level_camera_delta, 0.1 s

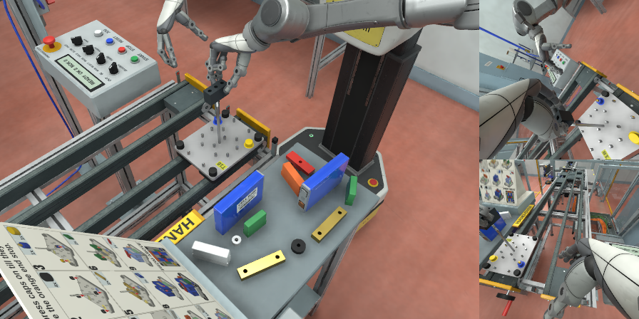R -145 642 926, 49 85 -19, -74 29 -60, 104, tips 9 -10 133, 25 112 135, 7 113 135, -11 113 131. L -41 589 710, -29 91 -29, 71 0 -71, 19, tips 16 -33 134, 25 -68 135, 7 -69 135, -12 -47 60. Base. Camera 815, 0 78 63, 100 0 0

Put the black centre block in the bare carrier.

R500500500500500500500 L500505501499501501485t503476492i498514496m499511495r500501500 B500500500
